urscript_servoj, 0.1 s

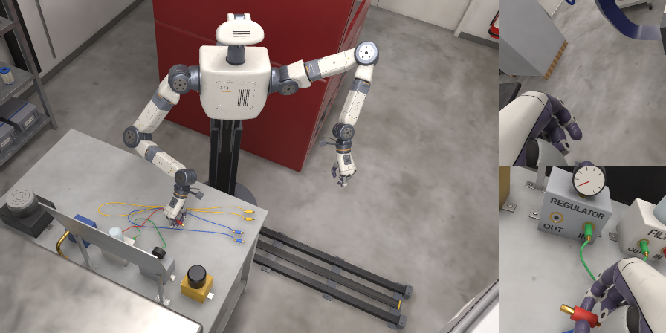R joints 14 37 -39 111 3 -85 96, 500 -241 52, 14 19 -97, 67 -74 -5, 0, tips 17 35 105, 19 57 108, 7 45 63, -10 42 56, -22 41 51. L joints -4 120 -32 128 36 -24 96, 417 434 232, 3 -9 -100, -96 -27 0, 14, tips 18 -27 107, 17 -68 108, 7 -44 75, -10 -40 66, -22 -39 60. Torso joints 852. Base. Camera 1475 -183 1681, -61 13 -78, 9 99 9
servoj([0.2439, 0.6512, -0.6842, 1.9385, 0.0503, -1.4914, 1.6707]) # right
rq_move(254) # right
set_thumb([0.017, 0.035, 0.105]) # right
set_index([0.019, 0.057, 0.108]) # right
set_middle([0.007, 0.045, 0.063]) # right
set_ring([-0.010, 0.042, 0.056]) # right
set_little([-0.022, 0.041, 0.051]) # right
servoj([-0.0664, 2.0937, -0.5592, 2.2331, 0.6345, -0.4252, 1.6789]) # left
rq_move(218) # left
set_thumb([0.018, -0.027, 0.107]) # left
set_index([0.017, -0.068, 0.108]) # left
set_middle([0.007, -0.044, 0.075]) # left
set_ring([-0.010, -0.040, 0.066]) # left
set_little([-0.022, -0.039, 0.060]) # left
set_torso([0.852])
set_base([0.000, 0.000, 0.0000])

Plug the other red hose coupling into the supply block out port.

servoj([0.1306, 0.7141, -0.5425, 1.9952, 0.0699, -1.5669, 1.8283]) # right
rq_move(255) # right
set_thumb([0.021, 0.059, 0.089]) # right
set_index([0.025, 0.032, 0.089]) # right
set_little([-0.021, 0.041, 0.051]) # right
servoj([-0.0677, 2.0936, -0.5575, 2.2341, 0.6347, -0.4278, 1.6789]) # left
rq_move(219) # left
set_ring([-0.010, -0.040, 0.065]) # left
set_little([-0.021, -0.039, 0.059]) # left
set_base([0.000, 0.000, -0.0001])
